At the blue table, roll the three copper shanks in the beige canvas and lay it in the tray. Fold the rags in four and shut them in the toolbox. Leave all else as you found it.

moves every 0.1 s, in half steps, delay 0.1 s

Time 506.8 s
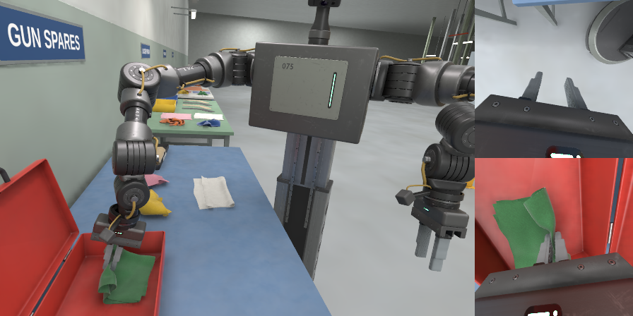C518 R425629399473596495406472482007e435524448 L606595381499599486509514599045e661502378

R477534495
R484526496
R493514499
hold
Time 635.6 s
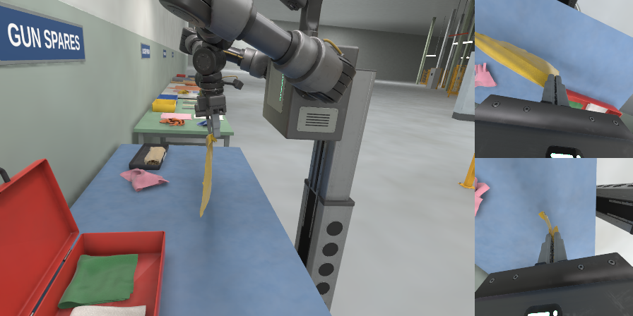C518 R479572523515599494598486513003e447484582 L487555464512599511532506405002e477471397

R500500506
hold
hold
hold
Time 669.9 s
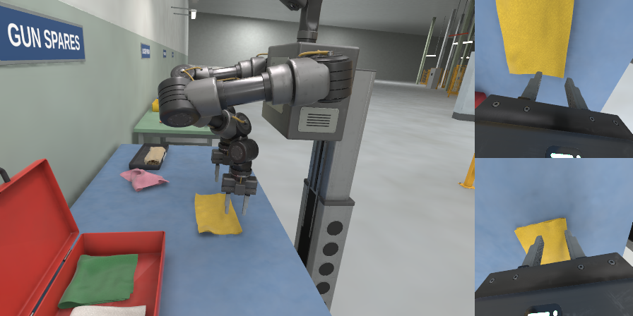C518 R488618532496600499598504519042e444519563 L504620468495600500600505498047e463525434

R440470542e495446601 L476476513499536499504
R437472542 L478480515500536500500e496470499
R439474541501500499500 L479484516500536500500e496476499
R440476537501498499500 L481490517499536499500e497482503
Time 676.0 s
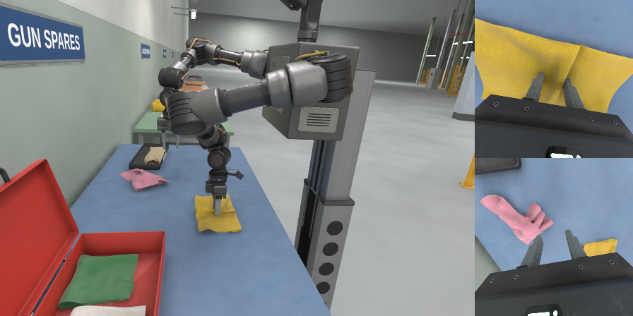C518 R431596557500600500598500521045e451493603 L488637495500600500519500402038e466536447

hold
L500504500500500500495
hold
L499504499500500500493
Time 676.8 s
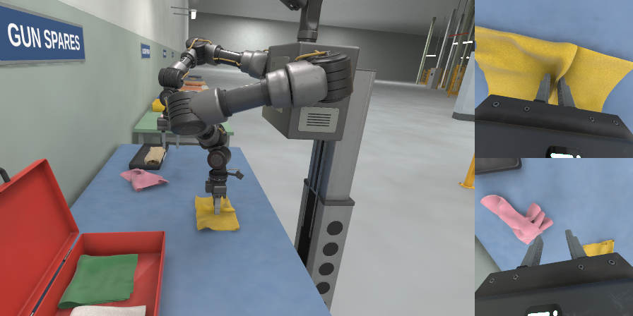C518 R431596557500600500598500521045e451493603 L488637495500600500519500402016e466536447

hold
L500504497500500500497
hold
hold
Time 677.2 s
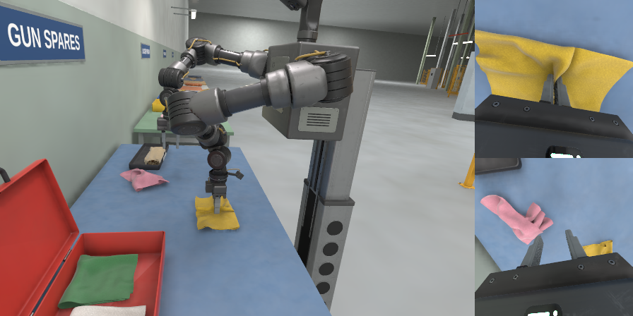C518 R431596557500600500598500521045e451493603 L488637495500600500519500402004e466536447

hold
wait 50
L499488499
L499474499
L497454497
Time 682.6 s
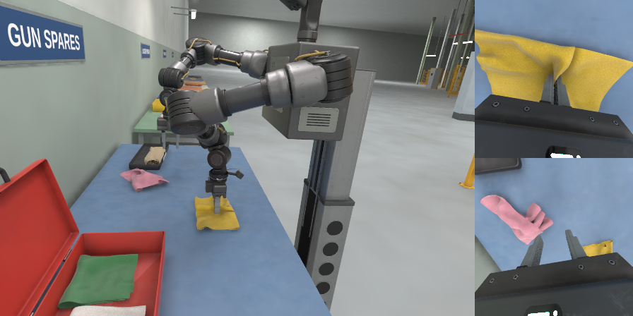C518 R431596557500600500598500521045e451493603 L488635495500600500519500402004e466535447

L498440496
L494430494
L494428494
L491430492
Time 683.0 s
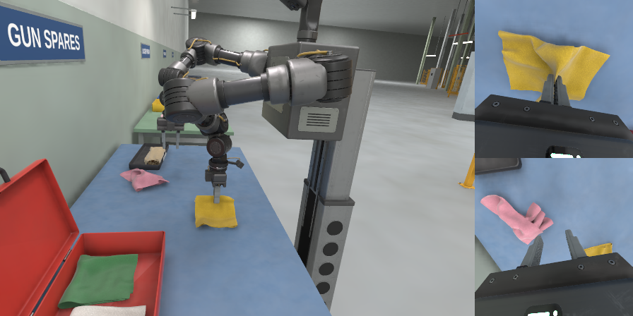C518 R431596557500600500598500521045e451493603 L487620494500600500519500402004e463525446

L490434490
L487438488500494500500
L484438485500490500500
L480440478500488500500e495444473
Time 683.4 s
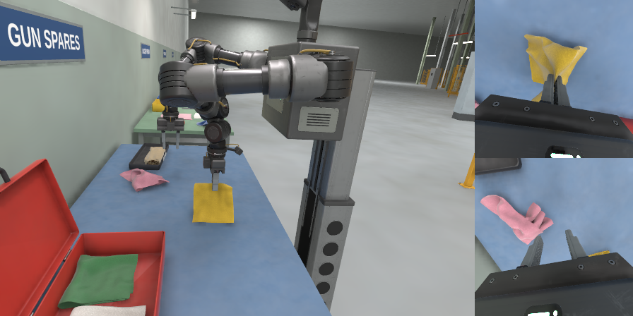C518 R431596557500600500598500521045e451493603 L484608492500600500524500403004e461515442

L475444471499488499500e496444466
Re500500500 L472446462499486499500e499446455
L469450460500486500500e502436455
L472460465500488500500e503434465
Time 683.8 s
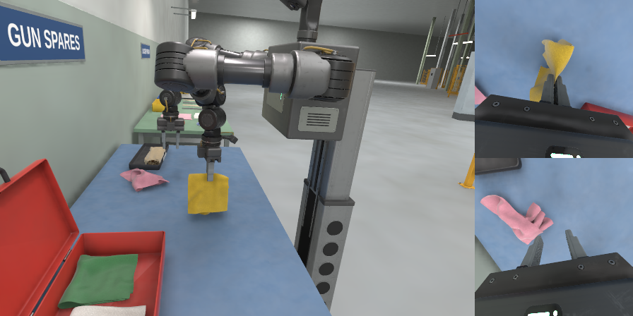C518 R431596557500600500598500521045e451493603 L479599485500600500531500405004e461504434

L480472475500492500500e504450473
L491486486
hold
hold
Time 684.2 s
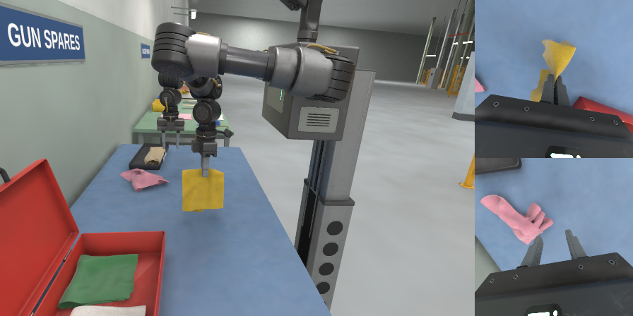C518 R431596557500600500598500521045e451493603 L476595482500600500535500406004e461497431

hold
hold
hold
hold
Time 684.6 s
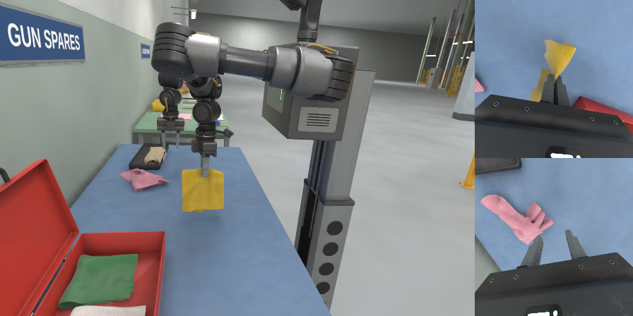C518 R431596557500600500598500521045e451493603 L476595482500600500535500406004e461497431

hold
hold
hold
hold
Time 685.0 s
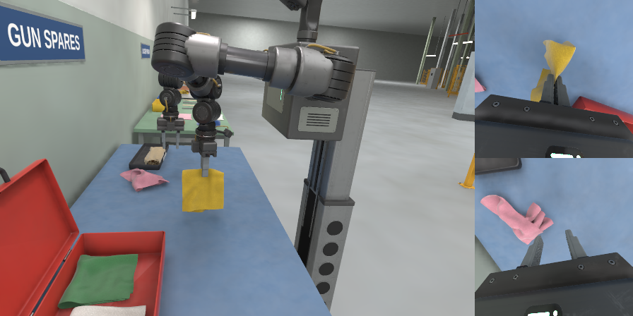C518 R431596557500600500598500521045e451493603 L476595482500600500535500406004e461497431

hold
hold
hold
hold
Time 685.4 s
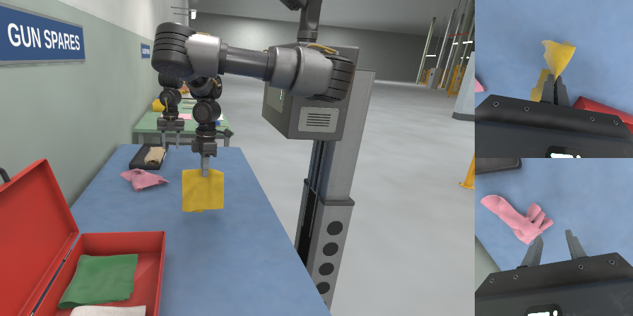C518 R431596557500600500598500521045e451493603 L476595482500600500535500406004e461497431

hold
hold
hold
hold
hold
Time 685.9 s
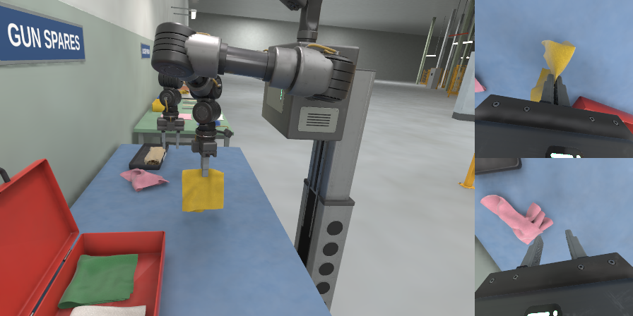C518 R431596557500600500598500521045e451493603 L476595482500600500535500406004e461497431

hold
hold
hold
L493496485500492500500
L487492468500484500500
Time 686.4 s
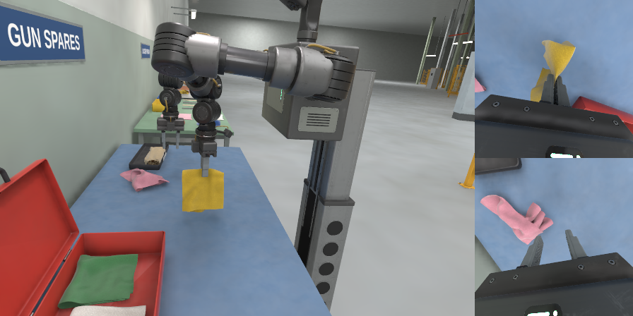C518 R431596557500600500598500521045e451493603 L475595481500600500537500407004e462497430

L479488444500474500500
L476488430500470500500
L476486421500466500500
L477488420500466500500
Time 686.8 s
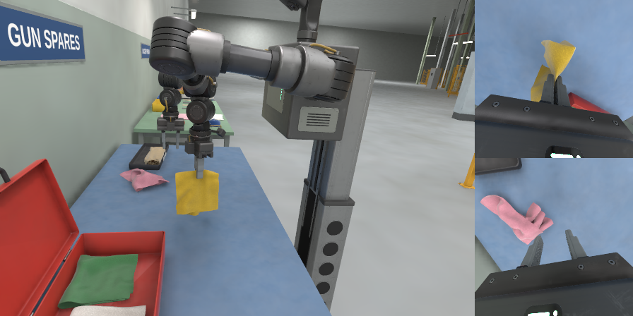C518 R431596557500600500598500521045e451493603 L471593469500600500553500415004e464495416

L480488420500464500500
L483490420500464500500e531486422
L488490420500464500500
L493492418500466500500
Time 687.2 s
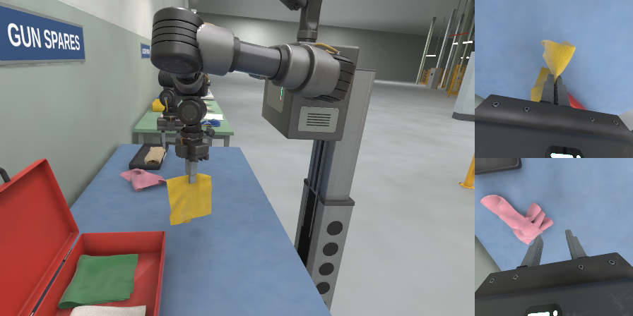C518 R431596557500600500598500521045e451493603 L468590452500600500574500433004e470493400

L497496417500466500500
L500498417499466499500
L504500415497466500500
L507498412499466501500
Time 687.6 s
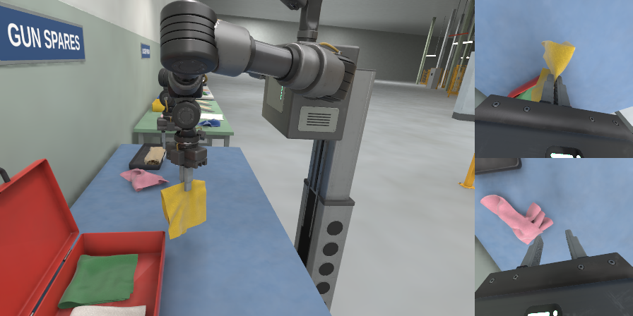C518 R431596557500600500598500521045e451493603 L468590435500600500587500451004e478493385

L509500409500466500500e562498424
L509500409500464500500e565498426
L511500408500464500500e566500433
L512498406500466500500e572502433
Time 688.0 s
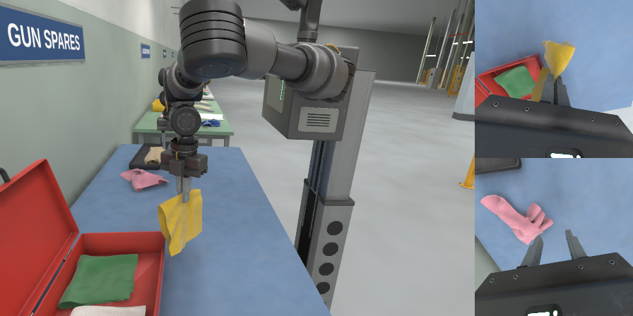C518 R431596557500600500598500521045e451493603 L469590419500600500596500471004e491493370

L515500406500466500500e574504440
L516500408499466499500
L518500409497468500500
L518498409499472501500
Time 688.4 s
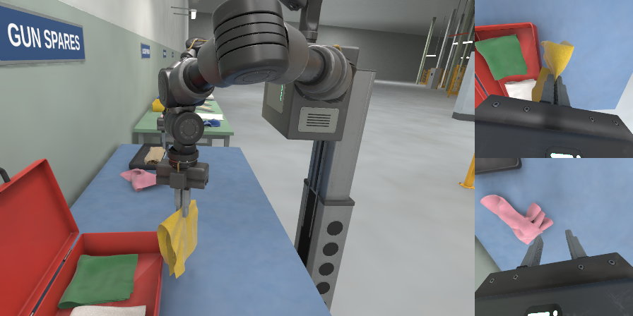C518 R431596557500600500598500521045e452493603 L472590401500600500600500493004e505494359

L519500408499478501500
L519502408500482500500
L519504410500484500500
L521504412500486500500e563506475
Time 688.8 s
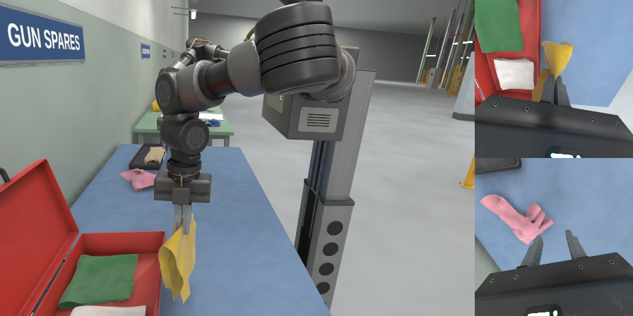C518 R431596557500600500598500521045e452493603 L476591381500600500600500508004e520497351

L521504412499486499500
L519504413499486499500
L517504427499488501500
L510502449499492501500
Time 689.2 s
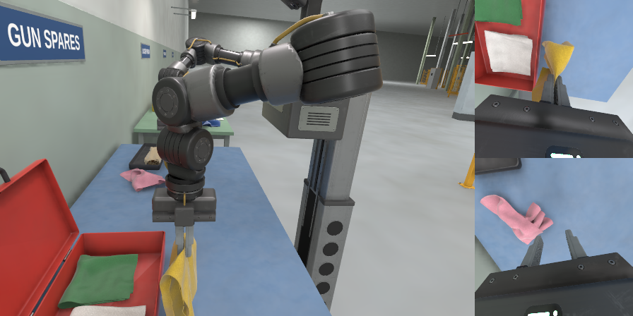C518 R431596557500600500598500521045e451493603 L480591366500600500599500516004e531498347

L505500474
hold
hold
hold
